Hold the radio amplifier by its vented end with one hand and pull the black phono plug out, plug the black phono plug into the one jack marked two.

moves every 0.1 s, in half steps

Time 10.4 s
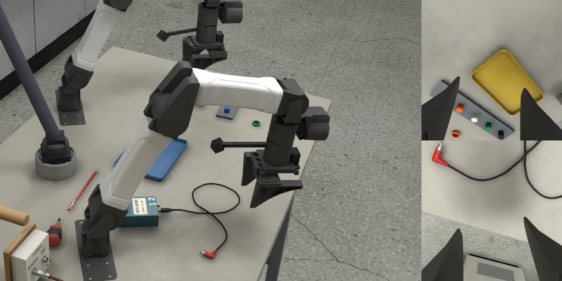C533 R543735559497600500475499597075 L506737702498600499474501597075

hold
R482500503
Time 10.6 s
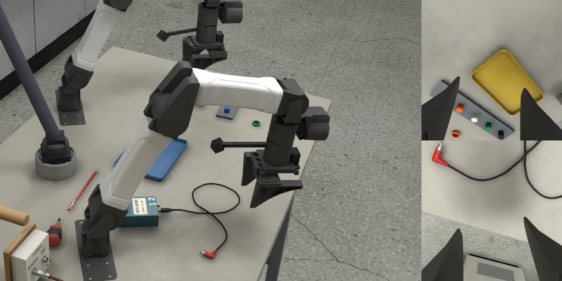C533 R543735559497600500474499597075 L506737702498600499474501597075

R454498507500502498500
R418498510500504498500
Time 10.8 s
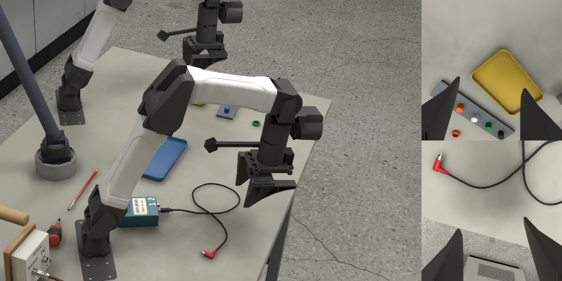C533 R538735560497600500475499597075 L506737702498600499474501597075

R389500514500506496500
R371508513500506496500
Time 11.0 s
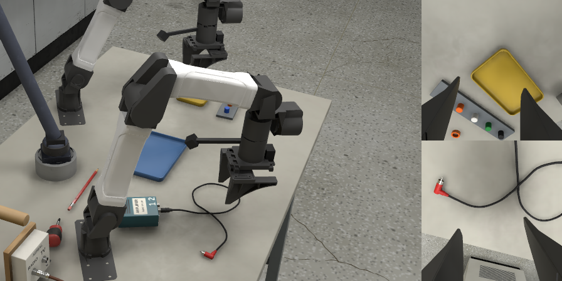C533 R527735561498600500477500597075 L506737702498600499474501597075

R364516508500506496500
R364524506498506498500
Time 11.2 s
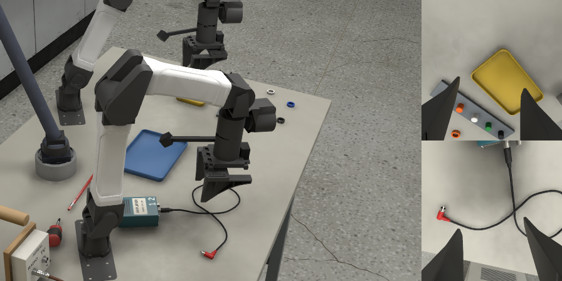C533 R514737562499600500479500598075 L506737702498600499474501597075

R364530506498506498500
R362536506500506498500
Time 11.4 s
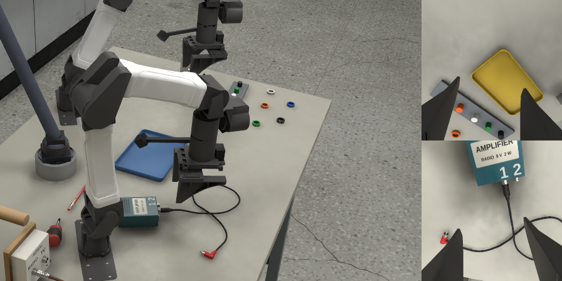C533 R501740563499600500480500598075 L506737702498600499475501597075

R364542504500508498500
R384540500500506498500
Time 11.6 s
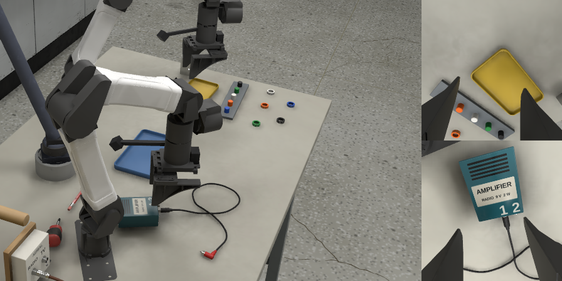C533 R488743564500600501483499599075 L506737702498600499474501597075

R418534500500504498500
R454522499
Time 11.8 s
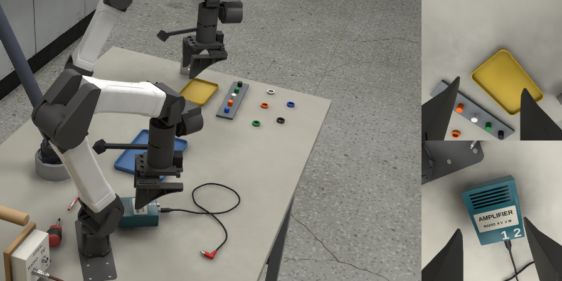C533 R481746564500600501484499599075 L506737702498600499475501597075

hold
hold
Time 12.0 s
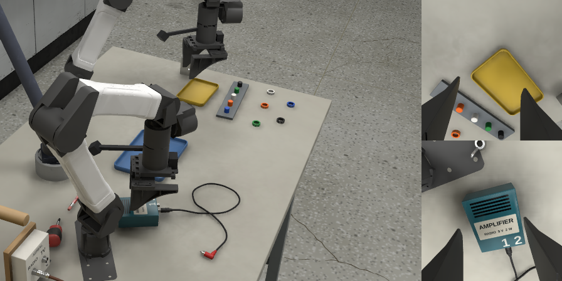C533 R479747564500600501484499599075 L506737702498600499474501597075

hold
R496514498498494496500
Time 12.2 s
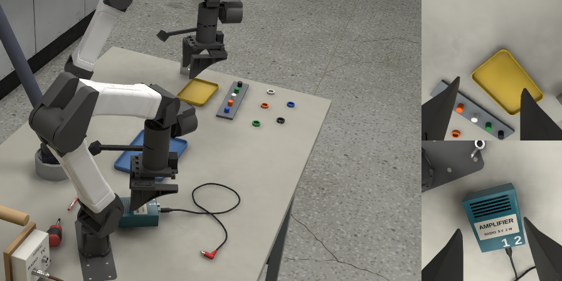C533 R479747564500600501484499599075 L506737702498600499474501597075

R490528501500490494500
R486534499500492496500
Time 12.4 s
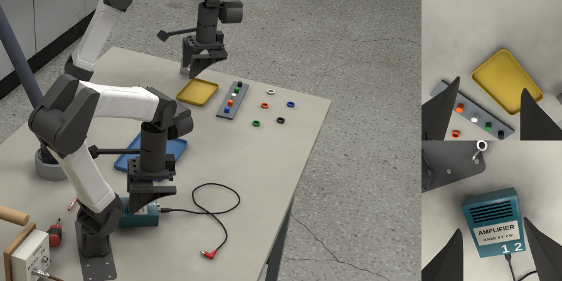C533 R478750564502600501480500598075 L506737702498600499474501597075

R490534499
R492536497
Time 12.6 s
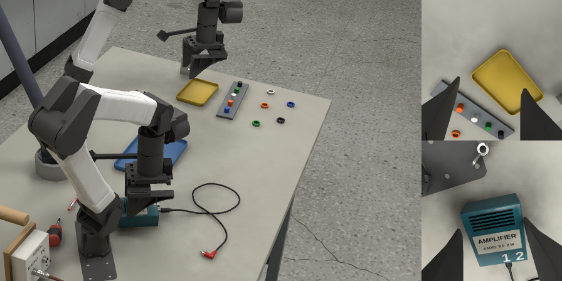C533 R477753564502600501479500598075 L506737702498600499474501597075

R494540494498500500500
R494536494
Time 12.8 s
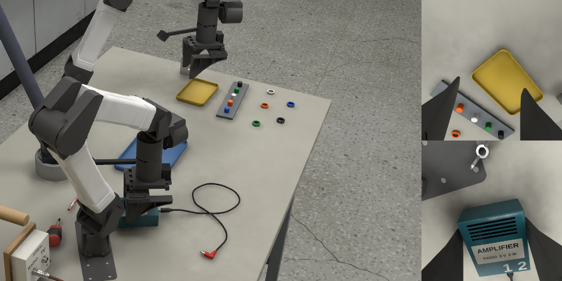C533 R476757564502600501479500598075 L506737702498600499474501597075

R494526496
R496516496
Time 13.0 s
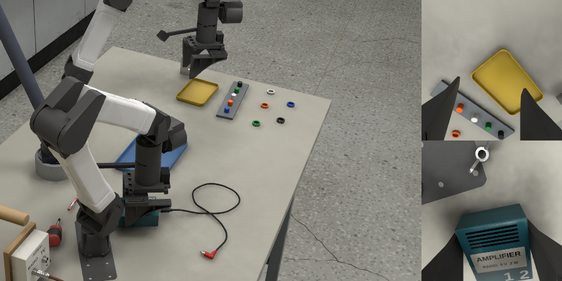C533 R475758564501600501479500598075 L506737702498600499474501597075

hold
hold
hold
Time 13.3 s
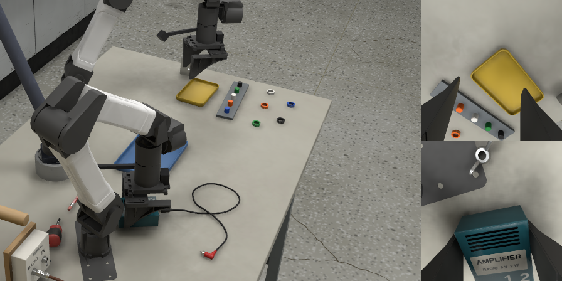C533 R475759564501600501479500598075 L506737702498600499474501597075

R500502496498500500460 L501498480498500498460
R502502498498498498460 L503498458494498496460
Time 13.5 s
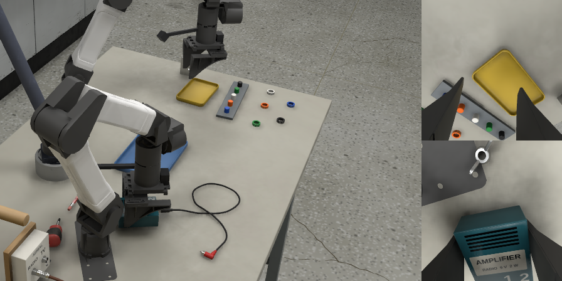C533 R475759564501600501479500598070 L506737700498600498474502597055

R506502506498494498460 L503498432490498497460
R515502517498492498490 L506500413488498497479
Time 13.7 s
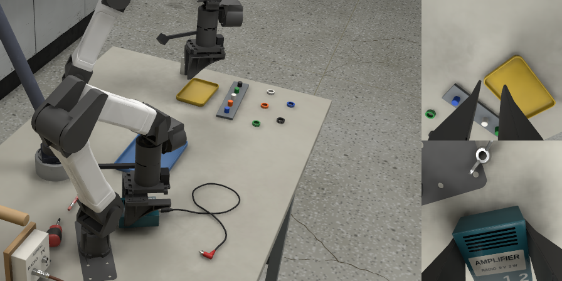C533 R476759564501600499477501597070 L506737693499600494474505596023

R524500534500486498490 L507500399486498497500
R534502558504478496490 L507502395484496497500
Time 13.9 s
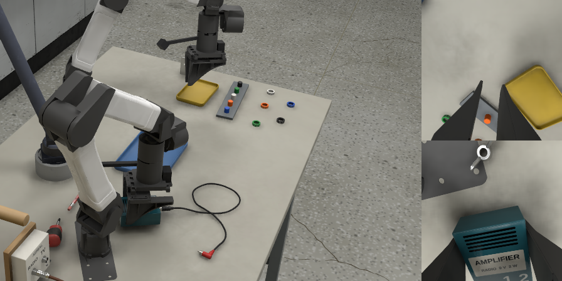C533 R477758566499600497473503596070 L507738684500599490473510596023

R543504575508474493500 L505506393482496499500
R548504585510472493500 L504508391482496501500
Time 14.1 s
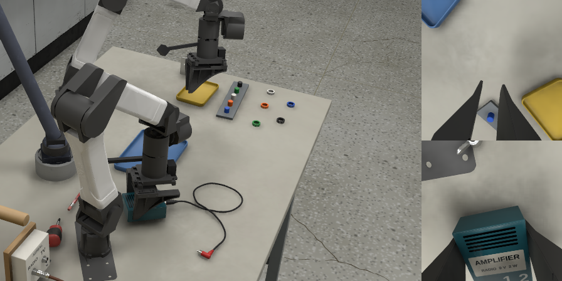C533 R479758571500600496465504594070 L507739674500599484472516595023

R548506585510474495500 L504506389482496503500
R544506579510476495500 L504506387484498503500
